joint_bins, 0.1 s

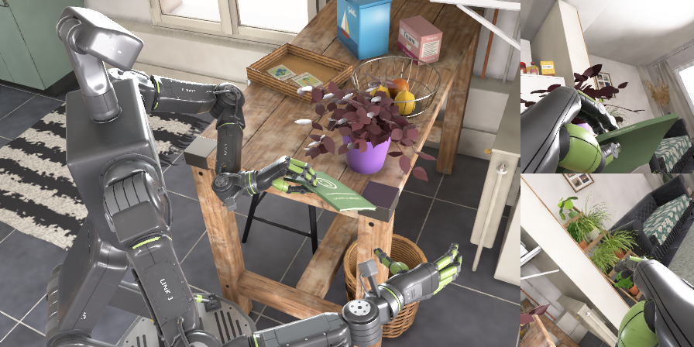R joints 11 62 -7 84 137 -30 1, 560 -403 117, 44 87 -23, 90 -42 12, 96, tips 15 -27 114, 21 121 114, 4 121 116, -12 122 112, -29 119 91. L joints 65 12 -111 112 -47 -92 120, 445 -108 84, 79 -48 -38, -46 -7 -88, 3, tips 16 -36 123, 24 -55 125, 6 -53 124, -10 -43 56, -22 -41 51. Torso joints 409. Camera 140 -993 949, 15 74 -66, 95 -28 -10

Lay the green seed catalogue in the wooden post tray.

128 128 128 128 128 128 128 255 128 128 128 128 128 128 128 128 128 128 128 128 128 128 128 132 141 123 141 123 136 135 0 128 128 128 128 128 128 128 128 128 128 128 128 128 128 128 128
